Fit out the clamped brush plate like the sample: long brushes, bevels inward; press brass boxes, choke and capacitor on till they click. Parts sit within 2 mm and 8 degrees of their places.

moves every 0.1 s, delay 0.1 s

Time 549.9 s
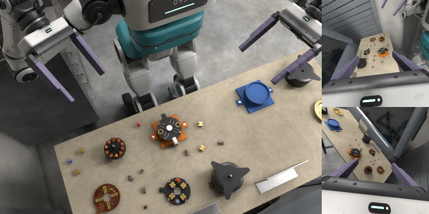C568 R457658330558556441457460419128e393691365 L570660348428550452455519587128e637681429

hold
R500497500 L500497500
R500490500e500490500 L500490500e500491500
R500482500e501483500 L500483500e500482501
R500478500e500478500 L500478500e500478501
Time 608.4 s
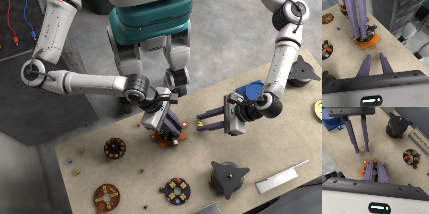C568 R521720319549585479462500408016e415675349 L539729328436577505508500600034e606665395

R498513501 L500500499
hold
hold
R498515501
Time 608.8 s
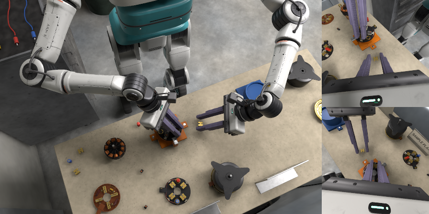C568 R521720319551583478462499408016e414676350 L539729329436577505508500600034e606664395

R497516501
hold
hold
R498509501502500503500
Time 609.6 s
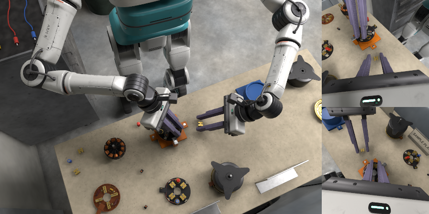C568 R521720319549584479462500408016e415675349 L539729328436577505508500600034e606665395

hold
hold
R500499500
hold
hold
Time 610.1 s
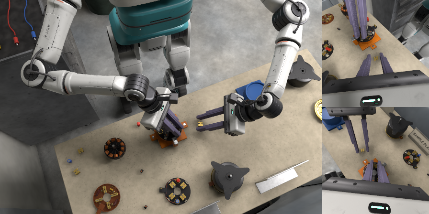C568 R521720319549585480462500408016e416675349 L539729328436577505508500600034e606664395

hold
R499506500
R498512501
R497514501
R497518501
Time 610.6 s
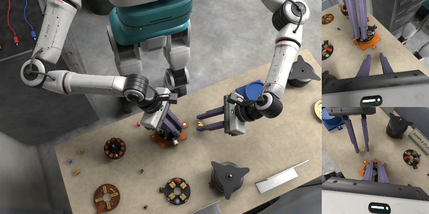C568 R521721319550584479462499408016e415676350 L539729328436577505508500600034e606664395

R497519501
hold
L500501499
R497517501
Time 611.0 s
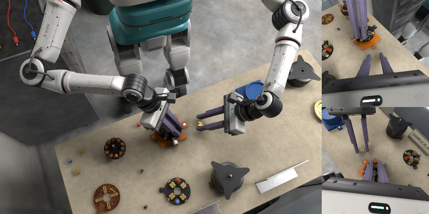C568 R521721319551583478462499408016e414676350 L539729329436577505508500600034e606664395

R497516501
R498510501
R499504500
R499501500
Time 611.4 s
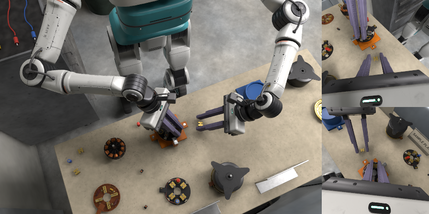C568 R521721319551584479462499408016e414676350 L539729328436577505508500600034e606665395

R500499500
hold
R500498500
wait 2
R500498500500500500510 L500500500500500500466
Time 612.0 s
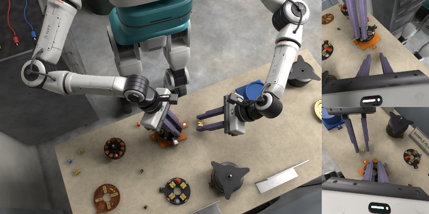C568 R521721319549585480462500408016e415676349 L539729328436577505508500600034e606664395

R500498500500500500508
hold
hold
hold
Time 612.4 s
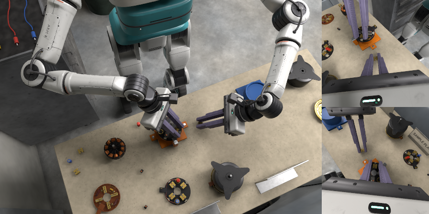C568 R521720319549585479462500408024e415676349 L539729328436577505508500600016e606664395

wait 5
L500501501
hold
hold
hold
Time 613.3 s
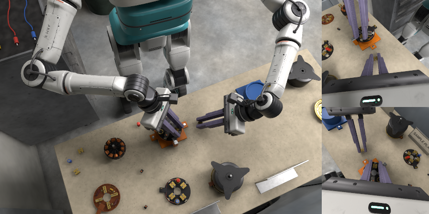C568 R521721319549585480462500408024e415676349 L539729328436577505508500600016e606664395

R500493500500500500510 L499495500
R498485500 L498488500501498500500
R488478498500503500500 L494482499500492500500
R476475495500506500500 L490481498500486500500
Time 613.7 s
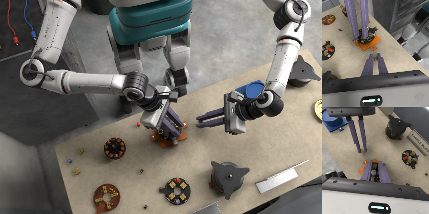C568 R520716319549585479461500408024e415674349 L539725328436577504505499600016e607663395

R464479492500508500500 L489484499500484501500
R455486491500510500500 L488487499500484501500
R450492490500511501500 L488490498500483500500
R450495490500512501500 L488491498500483500500
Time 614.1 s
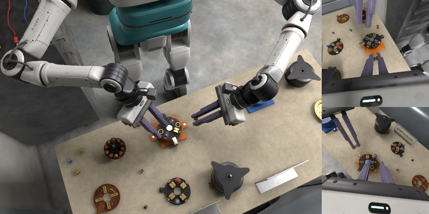C568 R503708315546585472449499414034e404669352 L533719328437577488481500598016e613660400

R450498490501512500500 L488492499500483500500
R450500490501512500500 L488493499500483500500
R449502490500512500500 L488494499500483501500
R449504490500512500500 L488495499500483501500e500484498
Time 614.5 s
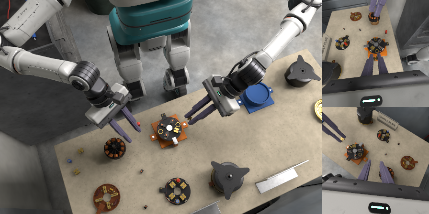C568 R480707311540585465434500425034e388664363 L528716327443577472456500590016e616655403

R450506489500512500500 L489495499500483500500
R450507489500511501500 L488495499501483500500
R450510490500511501500 L488497499501483500500
R451512490500512500500 L489498499500483500500
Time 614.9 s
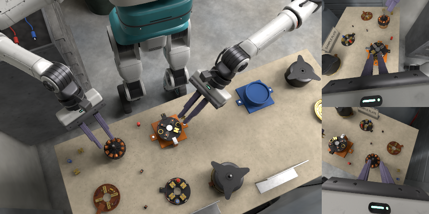C568 R458710306533585458422500438034e376656376 L523714327452577458435500576016e615648401

R453516491500511500500 L489498499500483500500
R458519492500510500500 L489499499500482500500e487503487
R471520495500507500500 L489501498500482500500e484505485
R485518497500504501500 L490503498500483500500e481507484
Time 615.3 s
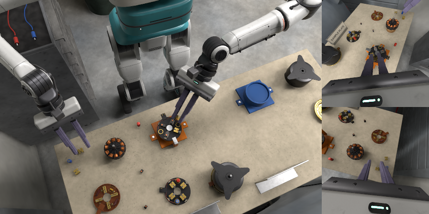C568 R438717302526585454413500451034e370649386 L518713327464577447417500556016e610649396

R494511499 L491507499500486501500
L493511500500489501500
L496508500500493500500
hold
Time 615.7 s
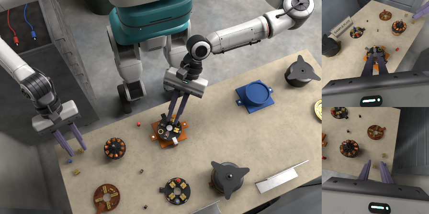C568 R436721302524585453412500453034e369649387 L514716326475577441408500539016e602653390

hold
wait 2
R500500499
hold
R501500499
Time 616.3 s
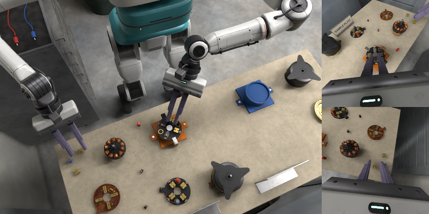C568 R436721302524585453412499453034e369649387 L514716326476577441408500538016e601654389

hold
hold
hold
R500507501500499499500 L501504500
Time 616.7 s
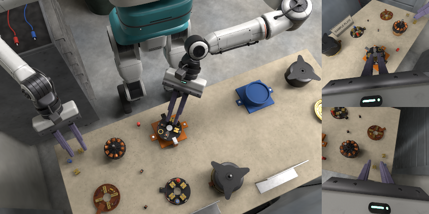C568 R436721302524585453412499453034e369649387 L514716326476577441408500538016e601654389

R500515501 L501507501
R500516500500499500500 L500507501
R500513500 L500506500
R499510500 L500505500
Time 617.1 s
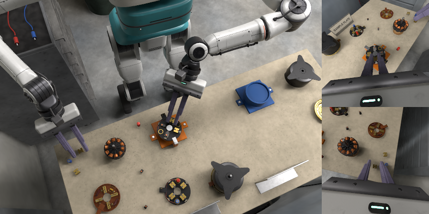C568 R436727302526585453412500452034e370650387 L514719326476577441408500538016e601655389

R500507500 L500504500
hold
L500502500
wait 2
R500500500 L500506501
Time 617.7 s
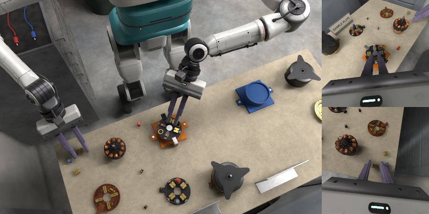C568 R436729302526585453412500452034e370651386 L514720326475576440408500538016e601656389

L501511501
L501515502
L501519503
L502519503
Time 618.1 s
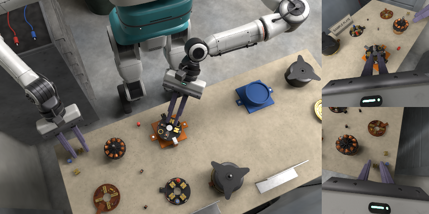C568 R436729302526585453412500452034e370651386 L514720326475575438408501538016e602657390

hold
hold
L501511502
L501505501e498494497
L500502501
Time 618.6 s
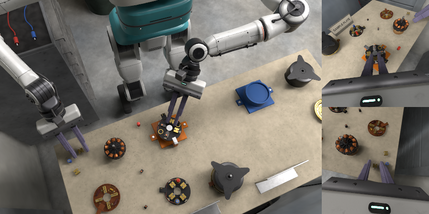C568 R436729302526585453412500452034e370651386 L514721326475575438408500538016e602658390

L500499500
hold
hold
R500500500500500500466 L500499500501500500510
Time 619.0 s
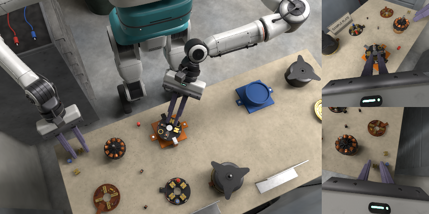C568 R436729302526585453412500452034e370651386 L514721326475576440408500538016e601656389

L500499500501500500508
L500499500500500500500
hold
hold
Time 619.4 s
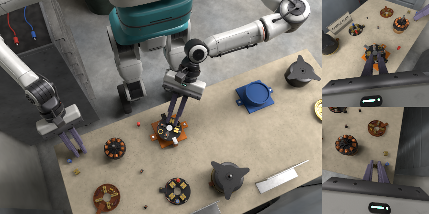C568 R436729302526585453412500452016e370651386 L514721326475577441408500538021e601656389

hold
hold
hold
R500493501 L500493500
R502485501 L502486501
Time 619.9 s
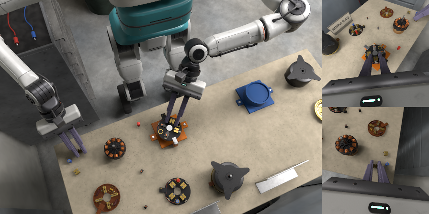C568 R436729302526585453412500452016e370651386 L514720326475577441408500538024e601656389

R512476503500497500500 L510478504
R524470506500493500500 L520474506
R536471511500490500500 L531474509e526479521
R543475513500489500500 L538477512
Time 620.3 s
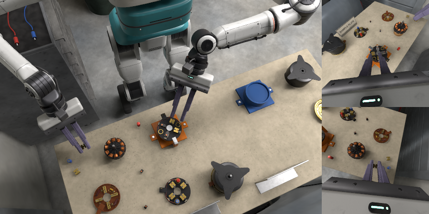C568 R444718304529585455416500446016e370650386 L520710328475577441408500538024e606651392

R547480513500488500500 L542481513
R549485514501487500500e516515474 L543484513
R551488515500486500500 L544486513
R551490515500486499500 L545487513
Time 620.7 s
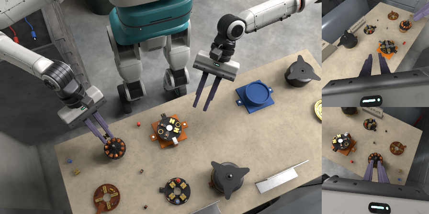C568 R465709310536585462428500431016e375656377 L539702334475576441408500538024e620644408

R551493515500487499500 L545490514e522493547
R551496515500487500500 L545493514e517495546
R551500516500486500500 L542500513
R550504515500486499500 L537506511
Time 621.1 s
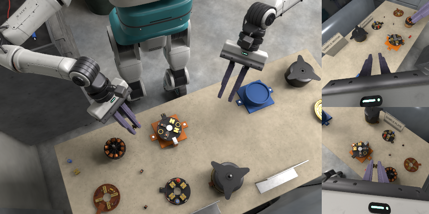C568 R488707317544585470444500417016e387664364 L559697340475576440408500538024e630642429

R547511514500487499500 L522507507
R542517513500489500500
R528520508500493500500
R514519504500496500500
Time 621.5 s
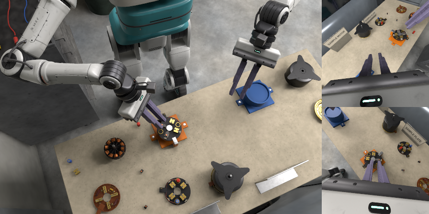C568 R506711323548585478459500409016e402671354 L567700343475576441408499538024e633644439

R505511502
hold
hold
hold
R500504500
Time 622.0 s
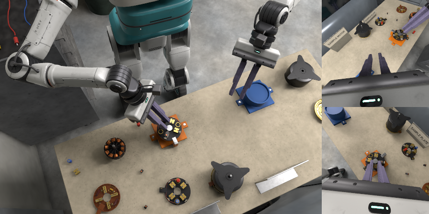C568 R509716324549585480462500407016e404674354 L567700343475577441408500538024e633644439

R500508500
R500508500
R500506500
R499505500
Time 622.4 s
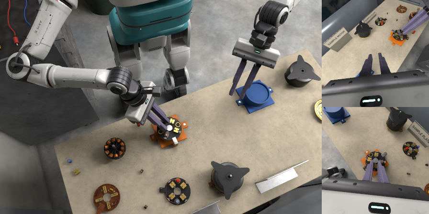C568 R509719324549585480462500407016e404675354 L567700343475577441408500538024e633644439

R499504500
hold
hold
R499506500
R499511501
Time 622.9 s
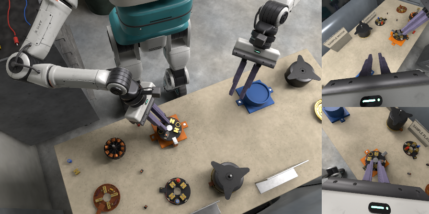C568 R509720324549585480462500407016e404675355 L567700343475577441408500538024e633644439

R498515501
R497518501
R497518502
R497516501
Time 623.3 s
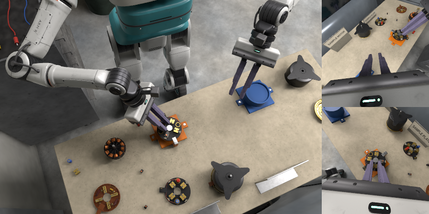C568 R509721324551583479462499407016e403676356 L567699343475577441408500538024e633643439

hold
hold
R498510501
R499504501e503497496
R499501500e502496496
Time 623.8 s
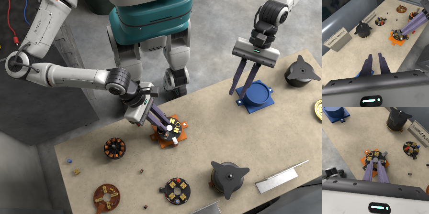C568 R509721324551583479462499407016e403676356 L567700343475577441408500538024e633644439

R500499500
R500498500 L500499500
hold
hold
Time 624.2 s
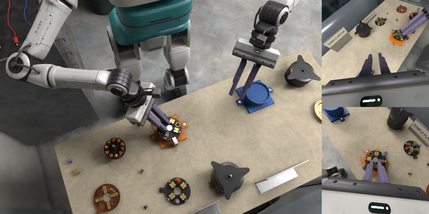C568 R509721324549585480462500407016e404675355 L567700343475577441408500538024e633644439

R500498500500500500510
R500498500500500500508
hold
hold
hold
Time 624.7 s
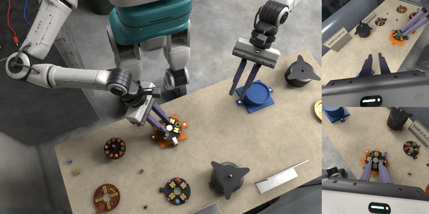C568 R509721324549585480462500408026e404675355 L567699343475577441408500538024e633644439

hold
hold
hold
R500493500500500500510 L500500500500500500506
R498485499500501500500
